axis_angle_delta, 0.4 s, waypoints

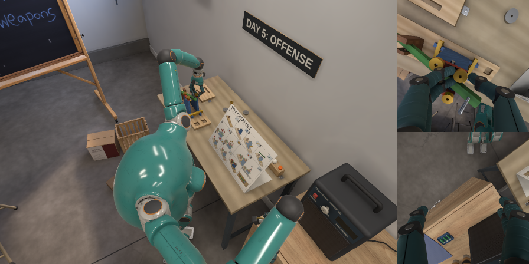R 453 -239 339, 0 0 -100, 0 100 0, 126, tips 0 -75 146, 12 74 147, -12 74 147. L 71 698 180, -3 1 -100, 85 -52 -3, 22, tips 0 18 145, 12 -22 147, -12 -21 146. Base. Camera 242 -544 1204, -9 66 -75, 99 12 -1

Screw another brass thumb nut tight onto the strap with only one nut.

right position: 0.0 0.0 -0.1; rotation: -0.78 -0.49 -0.39 0.2; index: 0.0 0.0 0.0; middle: 0.0 0.0 0.0
left position: 0.0 0.1 0.0; rotation: 0.01 0.00 1.00 24.1; gripper: 2.2; thumb: 0.0 0.2 0.0; index: 0.0 0.2 0.0; middle: 0.0 0.1 0.0
base: 0.0 0.0 0.0
